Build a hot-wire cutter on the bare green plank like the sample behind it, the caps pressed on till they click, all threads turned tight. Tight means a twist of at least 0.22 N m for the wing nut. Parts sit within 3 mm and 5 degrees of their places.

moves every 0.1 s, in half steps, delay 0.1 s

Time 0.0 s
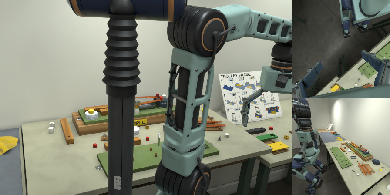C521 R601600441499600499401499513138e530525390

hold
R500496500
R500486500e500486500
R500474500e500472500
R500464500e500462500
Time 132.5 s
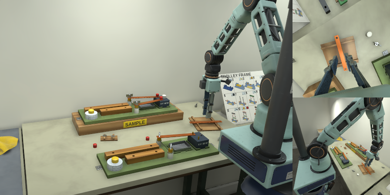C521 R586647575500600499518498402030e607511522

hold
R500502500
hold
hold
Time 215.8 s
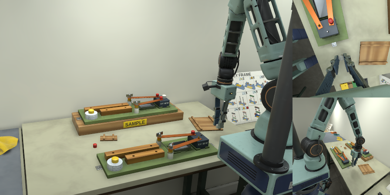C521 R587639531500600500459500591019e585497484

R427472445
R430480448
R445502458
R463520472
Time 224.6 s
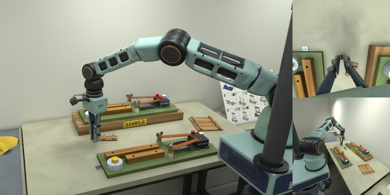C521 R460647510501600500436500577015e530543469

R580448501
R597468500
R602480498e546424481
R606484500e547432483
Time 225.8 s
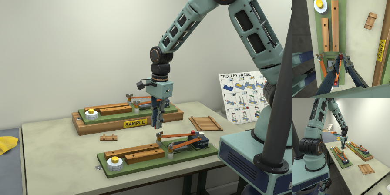C521 R523632510500600500436500577015e562501462

R606484500e564466499
R603486501498500499500e564470497
R601486500
R601490500
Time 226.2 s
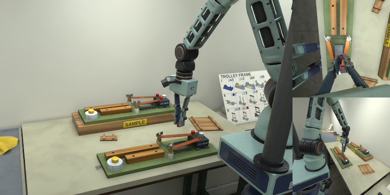C521 R546629509499600500436500577015e577493462

R589508501
R573528502
R542544501
R515548501
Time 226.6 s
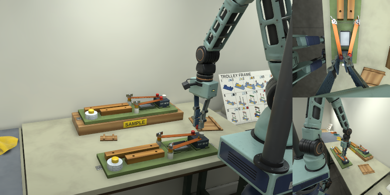C521 R564632509499600499436500577015e587490463

R502532501
R500510500
hold
hold
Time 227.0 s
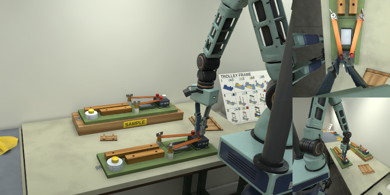C521 R565637509500600499436501577015e582493467

hold
R500508500
R500518500
R500522500
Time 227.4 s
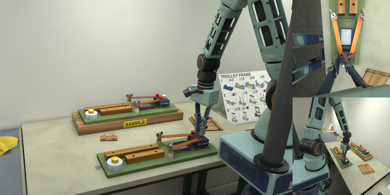C521 R565639509500600499436501577015e581493468

R500520500
R501512498
hold
hold
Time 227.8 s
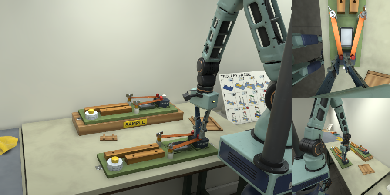C521 R565642509500600499436500577015e579495470

hold
R500508500
R500512500
R500518500
R500522500
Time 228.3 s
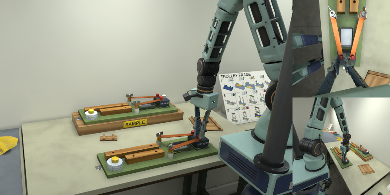C521 R565642509500600499436500577015e578495471

hold
hold
R500518500
hold
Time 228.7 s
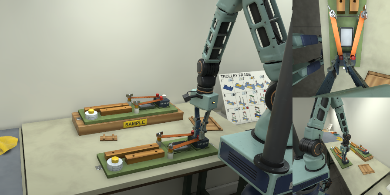C521 R565643509500600499436500577015e578495471

hold
hold
R500506500
R501498498
R503496499
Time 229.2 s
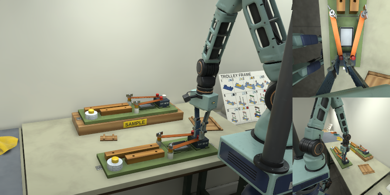C521 R564643509500600499436501577014e578495471

hold
hold
R500496500501500498513
hold
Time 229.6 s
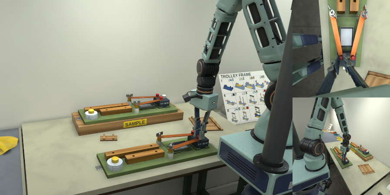C521 R565643509500600499436500577014e578495471

hold
R500498500
hold
hold
hold
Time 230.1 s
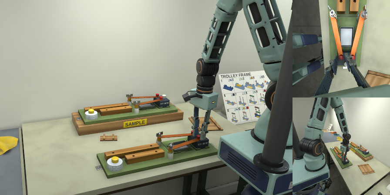C521 R565642509501600500436501577028e578495470

hold
R500482500
R500464500
R500460500
R502468501
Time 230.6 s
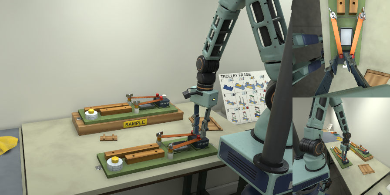C521 R565638509500600500436500577028e581493467

R502482501
R500494500
hold
hold
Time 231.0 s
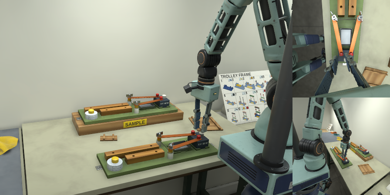C521 R565634509501600500436501577028e585491464

R500476500500490500540
R500450500500478500540
R500440500500456500540
R500442500498434499540
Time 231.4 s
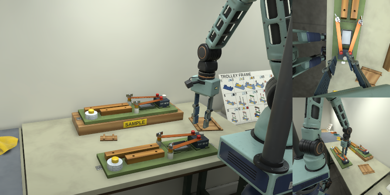C521 R565627509500600500427500569045e590489462

R498446499498426499540
R500452500500426500540
R500456500500428500540
R500458500500432500540
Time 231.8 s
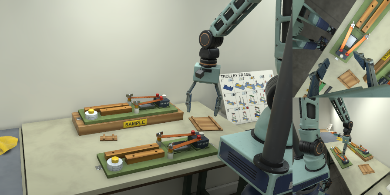C521 R565615509500600500402500519101e603487458

R500468500500446500530
R500478500500464500500
R499490502498482499500
hold
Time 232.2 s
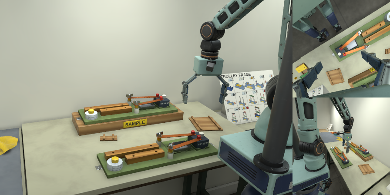C521 R565609509500600500401500484138e610486455

hold
R501500498
hold
hold
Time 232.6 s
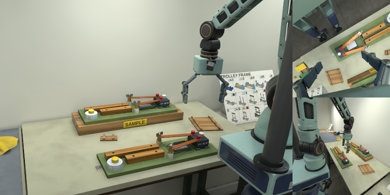C521 R565609509500600499401500483138e609486455

hold
hold
hold
hold
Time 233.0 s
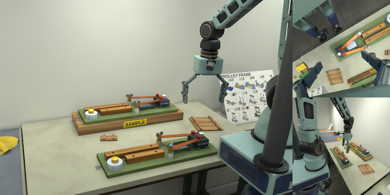C521 R565609509500600499401500483138e609486455

hold
hold
hold
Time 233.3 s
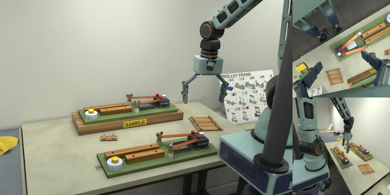C521 R565609509500600499401500483138e609486455

hold
hold
hold
hold
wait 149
done
